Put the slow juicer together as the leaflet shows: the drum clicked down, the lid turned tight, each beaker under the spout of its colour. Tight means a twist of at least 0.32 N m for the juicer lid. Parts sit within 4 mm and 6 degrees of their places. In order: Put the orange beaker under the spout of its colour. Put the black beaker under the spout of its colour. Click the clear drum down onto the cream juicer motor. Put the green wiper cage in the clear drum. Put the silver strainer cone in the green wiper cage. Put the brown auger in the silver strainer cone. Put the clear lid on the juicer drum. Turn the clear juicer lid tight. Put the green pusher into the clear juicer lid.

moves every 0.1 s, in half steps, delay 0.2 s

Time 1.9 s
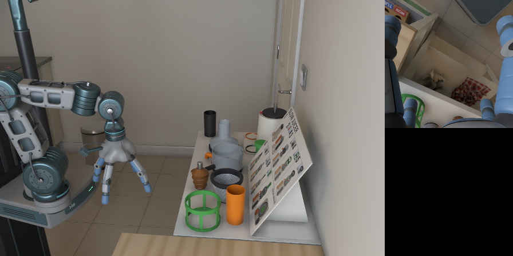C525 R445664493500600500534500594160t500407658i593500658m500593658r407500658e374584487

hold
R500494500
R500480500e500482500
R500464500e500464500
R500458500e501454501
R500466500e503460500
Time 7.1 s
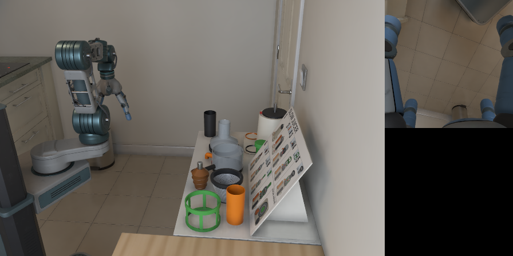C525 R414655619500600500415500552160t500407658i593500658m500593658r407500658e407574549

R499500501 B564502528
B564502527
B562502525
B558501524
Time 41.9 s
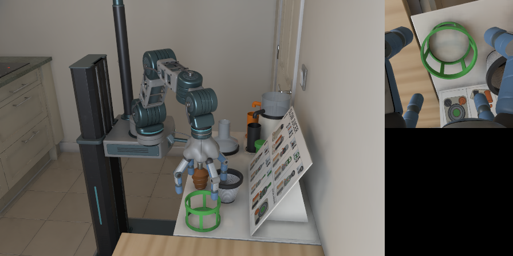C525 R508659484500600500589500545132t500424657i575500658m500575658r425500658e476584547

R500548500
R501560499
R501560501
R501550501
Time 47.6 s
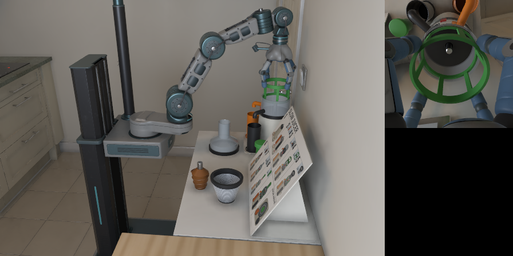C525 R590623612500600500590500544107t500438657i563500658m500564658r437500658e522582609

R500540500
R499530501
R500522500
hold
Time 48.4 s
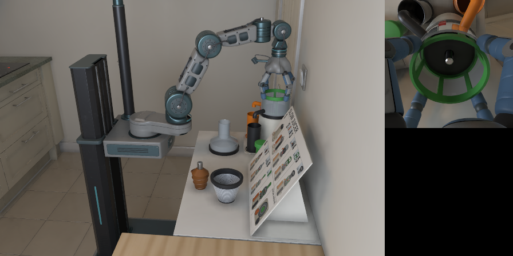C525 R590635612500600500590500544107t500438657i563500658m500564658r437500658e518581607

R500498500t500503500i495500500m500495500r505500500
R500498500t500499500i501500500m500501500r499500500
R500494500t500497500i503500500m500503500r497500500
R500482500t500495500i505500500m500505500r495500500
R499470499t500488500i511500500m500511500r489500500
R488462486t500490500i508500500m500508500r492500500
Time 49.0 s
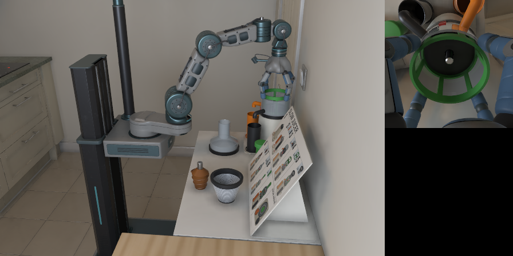C525 R589634612500600500590500544112t500436657i565500658m500567658r435500658e519581607

R477460469500498500500t500494500m500504500
R461468443500498500500t500499500
R446482423500498500500
R439496413500498500500
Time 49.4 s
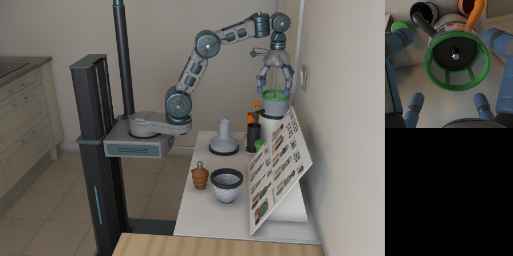C525 R586626608500600500589500545129t500426657i574500658m500574658r427500658e517580606

R439506411500498500500
R442514411499496501500
R443520412
R446526412
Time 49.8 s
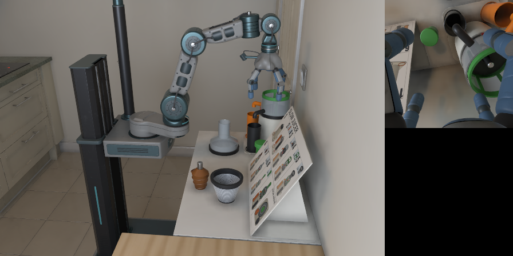C525 R574626589501600500588499547129t500426657i574500658m500574658r427500658e505576598

R447530410500498500500
R449534409e463496475
R450536410500498500500
R452536415
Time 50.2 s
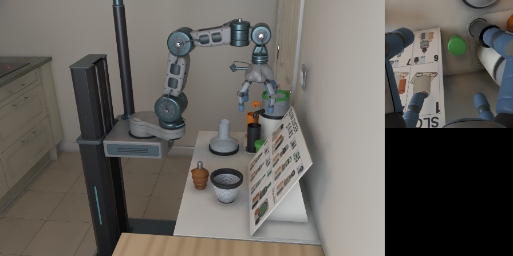C525 R562632570501600500587500549129t500426657i574500658m500574658r427500658e494574590

R452538412499498501500
R450538410499498501500
R452540412500498500500
R452538412500498500500
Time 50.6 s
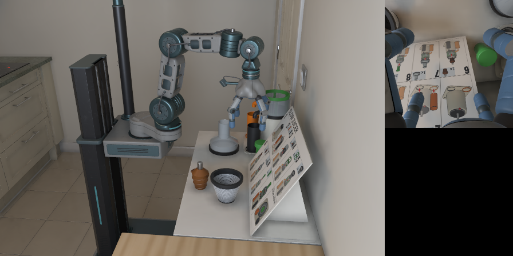C525 R552640552500600500587500550129t500426657i574500658m500574658r427500658e488574584

R452538412500498500500
R450538413499498501500
R450536413497498500500
R452532417499498499500
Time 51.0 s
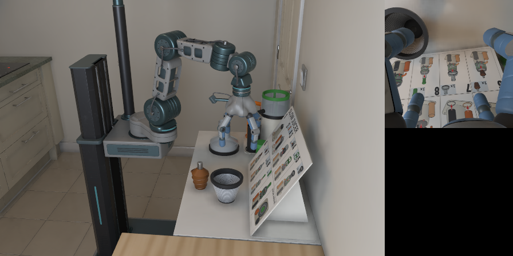C525 R542648533500600501586500552129t500426657i574500658m500574658r427500658e485575577

R456530424500498500500t500499500i501500500m500501500r498500500
R466522443
R478514462
R490506482
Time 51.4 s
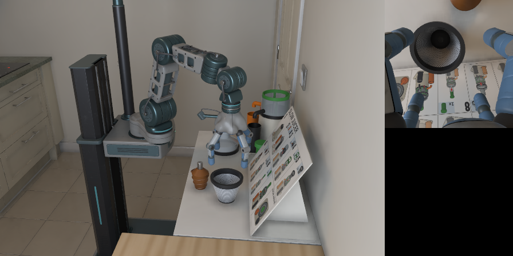C525 R532655516500600501585500553130t500426657i574500658m500574658r426500658e483576568

hold
hold
hold
hold
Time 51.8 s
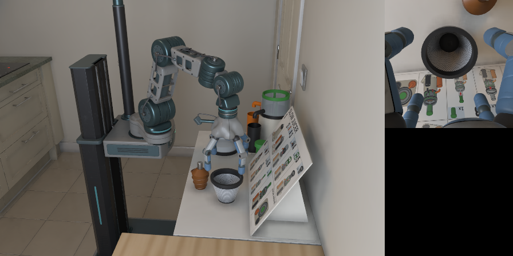C525 R530656512500600501585500553130t500425657i574500658m500575658r425500658e482577565

hold
R501518501
R499538501
R500556500
R500562500
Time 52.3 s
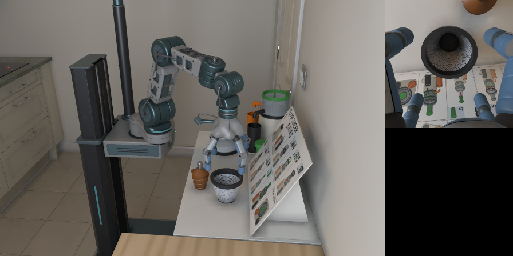C525 R530658513500600500585500553130t500425657i574500658m500575658r425500658e483577565

R500558500
R500544500t500506500i495500500m500495500r505500500
R499524501t500512500i489500500m500489500r511500500
R500508500t500512500m500489500r511500500
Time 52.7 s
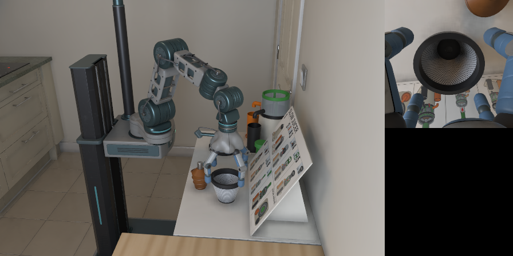C525 R530670512500600501585500553130t500425657i574500658m500575658r425500658e485579562

Rt500512500i489500500m500489500r511500500
R500500500t500505500i490500500m500490500r511500500
Rt500502500i498500500m500497500r502500500
Rt500507500i490500500m500489500r509500500
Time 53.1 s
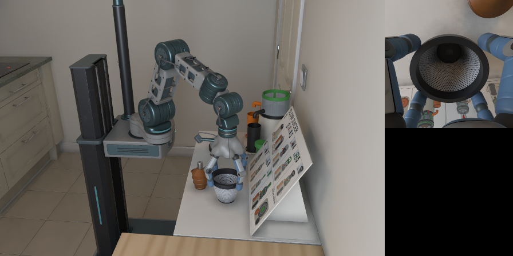C525 R530673512500600500585500553109t500437658i564500658m500565658r435500658e485579561

R500496500t500512499i483500499m500481499r517500499
R500482500t500513499i480500498m500479498r519500498
R501462504
R512442520
R523430539
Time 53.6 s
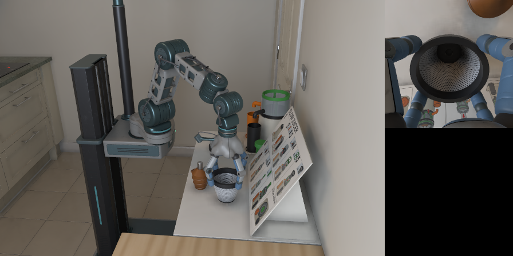C525 R530672512500600500585500553106t500439657i563500658m500564658r437500658e485579562

R535426556
R541428567
R545434574
R545436577
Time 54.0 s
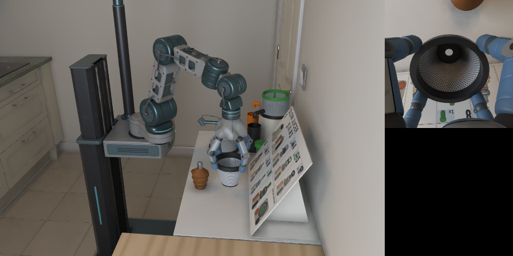C525 R534658520500600500585500553106t500439657i563500658m500564658r437500658e484576569

R545438577
R545438577
R547440578
R547438578
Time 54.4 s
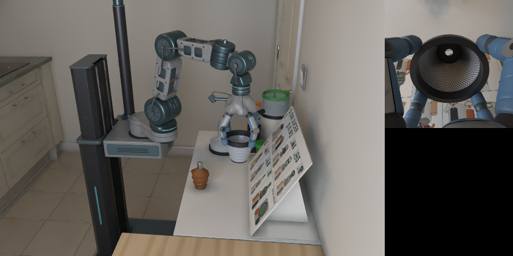C525 R543644536500600500585500553106t500439657i563500658m500564658r437500658e485575578

R545440577
R545440577
R547442578
R547442578
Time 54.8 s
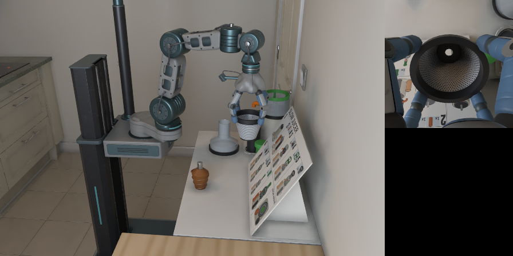C525 R553631552500600500585500553106t500439657i563500658m500564658r437500658e489574584

R547444581
R547446581
R551450583
R551454583
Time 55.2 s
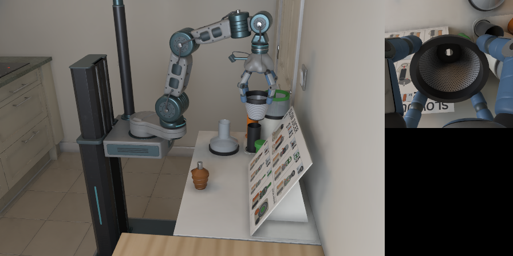C525 R563619569500600500585500553106t500439657i563500658m500564658r437500658e498575590

R547462581499498496500
R541468581498500490500
R540472586500500489500
R544482590500500489500
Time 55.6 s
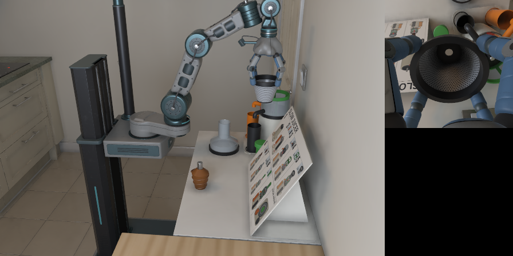C525 R573609587501600499585500553106t500439657i563500658m500564658r438500658e510578597

R550498587500498492500
R548512577
R535522550503500500500
R522526526503500503500
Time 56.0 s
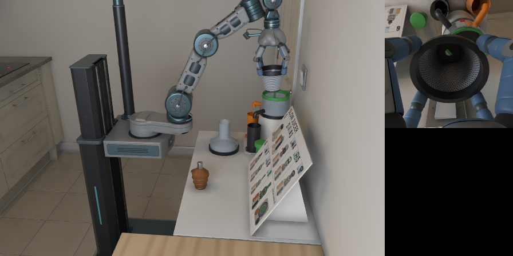C525 R583605605508600499584494553106t500439657i563500658m500564658r438500658e517580607

R507516507
hold
R500500500500500500500
hold
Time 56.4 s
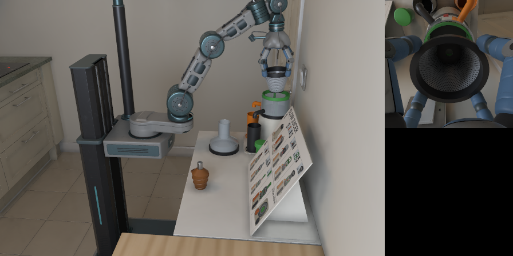C525 R588610612507600500584494553106t500439657i563500658m500564658r438500658e522582611

hold
R501512499500500503500
R504526499500500508500
R507536498502500510500
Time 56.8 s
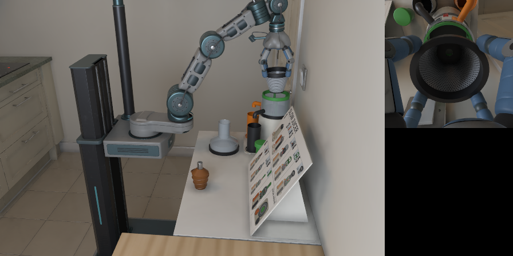C525 R588610612507600500584494553106t500439657i563500658m500564658r438500658e522582611

R508542500500500508500
R503550500
R501556499
R499554499
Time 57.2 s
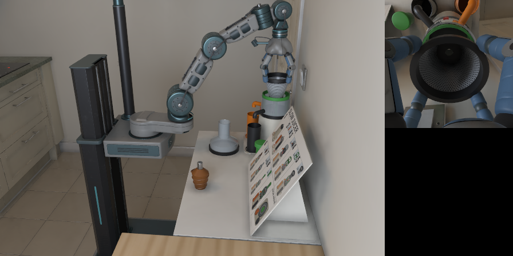C525 R589617612501600500585499553106t500439657i563500658m500564658r437500658e524583610

R499546499
R500536500
R500526500
hold
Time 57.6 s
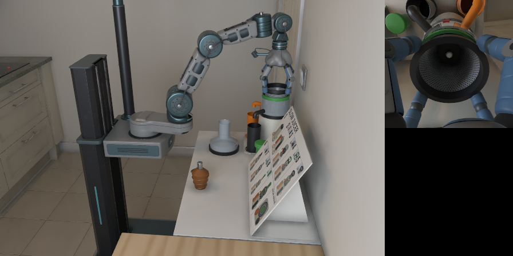C525 R590629612500600500585500553106t500439657i563500658m500564658r437500658e520581609

hold
R500500500
hold
Rt500509499i486501499m501485499r513501499
Rt500503500i495500500m500495500r505500500
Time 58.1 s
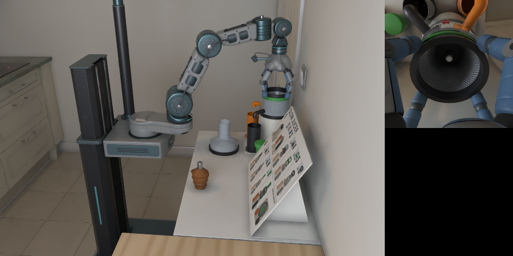C525 R590632612500600500585500553106t500439657i563500658m500564658r437500658e519580609

R500498500t500499500i501500500m500501500r499500500
R500496500t500497500i503500500m500503500r497500500
R500492500t500495500i505500500m500505500r495500500
R500482500t500488500i511500500m500510500r489500500
R497470497t500491500i508500500m500507500r492500500
R488458489m500504500
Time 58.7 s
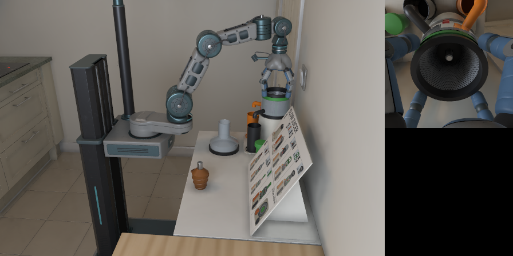C525 R590631612500600500585500553114t500434657i566500658m500568658r434500658e519581609

R476452476r499500500
R452462454
R434478436
R424494426
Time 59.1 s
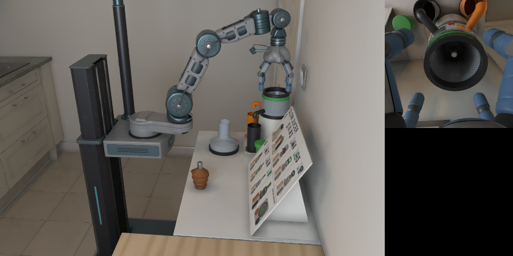C525 R586622609501600500584500554127t500427657i573500658m500573658r427500658e518580608

R422506425t500506500i495500500m500495500r505500500
R424516426t500512500i489500500m500489500r511500500
R425522425t500512500m500489500r511500500
R425526425t500512500i489500500m500489500r511500500
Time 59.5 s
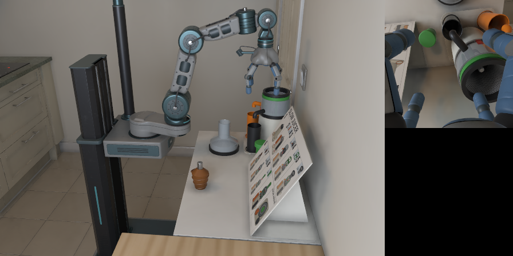C525 R570622593501600500585499553123t500429657i571500658m500571658r429500658e502575601

R425530428t500512500i489500500m500489500r511500500
R427534429t500512500i489500500m500489500r512500500
R427536429t500512500i489500500m500488500r512500500
R428538428t500512500i488500500m500488500r512500500
